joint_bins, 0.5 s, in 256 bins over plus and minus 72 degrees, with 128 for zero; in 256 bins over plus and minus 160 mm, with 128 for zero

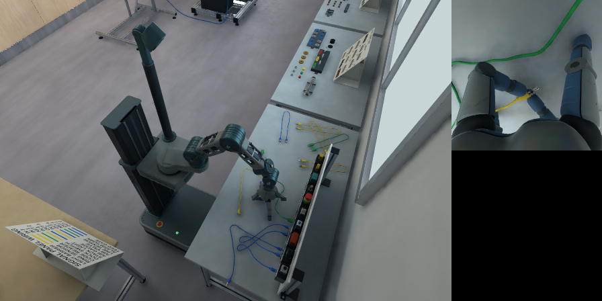R joints -15 10 38 106 0 36 153, 606 77 5, 1 0 -100, -85 -53 -1, 9, tips 0 -13 127, 112 0 148, 0 14 127, -111 0 149. Torso joints 579. Base. Camera 706 -614 1385, -26 53 -81, 90 43 -1

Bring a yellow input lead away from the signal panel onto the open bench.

131 134 98 154 127 131 123 0 128 128 128 128 128 128 128 128 128 128 128 128 128 128 128 128
